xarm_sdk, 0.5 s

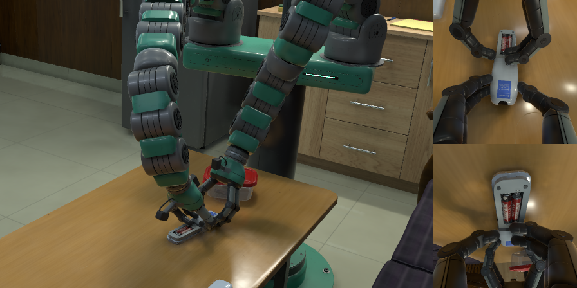R 617 -40 23, -46 19 -87, -38 -92 0, 15, tips 0 -17 129, 12 14 129, -12 16 131. L 567 -32 23, 55 -21 -81, -37 -93 -1, 40, tips 0 28 145, 12 -28 146, -12 -30 146. Camera 1714 326 688, -89 -27 -37, -32 95 6
right.set_servo_cartesian([617.2, -40.2, 22.8, 179.7, 29.9, -22.5])
right.set_gripper_position(100)
right.move_thumb(0.0, -16.6, 129.3)
right.move_index(11.5, 14.4, 128.5)
right.move_middle(-11.5, 16.2, 131.0)
left.set_servo_cartesian([566.7, -31.9, 22.8, -179.6, -36.1, -21.7])
left.set_gripper_position(273)
left.move_thumb(0.0, 28.5, 145.3)
left.move_index(11.5, -28.2, 146.3)
left.move_middle(-11.5, -29.9, 146.4)

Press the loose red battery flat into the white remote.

right.set_servo_cartesian([615.1, -41.6, 37.5, 180.0, 30.0, -22.3])
right.set_gripper_position(111)
right.move_thumb(0.0, -16.5, 129.4)
right.move_index(11.5, 17.6, 132.5)
right.move_middle(-11.5, 16.0, 131.1)
left.set_servo_cartesian([566.1, -32.2, 21.5, -180.0, -36.1, -21.5])
left.set_gripper_position(174)
left.move_thumb(0.0, 15.5, 141.5)
left.move_index(11.5, -17.3, 143.9)
left.move_middle(-11.5, -18.9, 143.6)
